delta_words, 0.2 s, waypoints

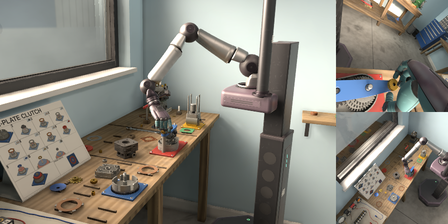R -16 514 1522, -1 100 0, 59 0 -81, 21, tips 17 22 106, 17 72 107, 6 43 74, -10 40 66, -21 39 60. Base. Camera 618, 0 26 97, 100 -1 0

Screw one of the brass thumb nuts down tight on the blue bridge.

R left 1 down 2 near 1 tipaway 0 close 1t500500501i500500500m500500500r500500500l500500500 B500500500
